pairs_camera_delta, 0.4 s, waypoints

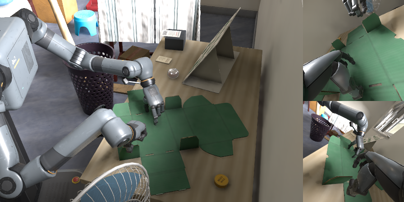R -62 151 1116, 10 68 73, 35 -71 61, 21, tips 17 21 108, 26 72 109, 6 44 75, -13 40 67. L 4 65 1334, 3 77 63, -50 -54 68, 49, tips 18 -2 120, 27 -90 124, 6 -44 75, -13 -40 67. Base. Camera 926, -2 -76 -64

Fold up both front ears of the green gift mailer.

R: position x=-9 y=+10 z=-2 rotation rx=-4.4 ry=-0.4 rz=-14.9 grip=+1 thumb thumb_x=+0 thumb_y=+0 thumb_z=+0 index index_x=+0 index_y=+0 index_z=+0 middle middle_x=+0 middle_y=+0 middle_z=-1 ring ring_x=+0 ring_y=+0 ring_z=+0 | L: position x=-1 y=+7 z=+12 rotation rx=+0.6 ry=-0.5 rz=+0.3 grip=-1 thumb thumb_x=-1 thumb_y=+2 thumb_z=+0 index index_x=-1 index_y=+6 index_z=+1 middle middle_x=+0 middle_y=-1 middle_z=+0 ring ring_x=+0 ring_y=+0 ring_z=+0 | base forward=+0 left=+0 turn_left=+0.0
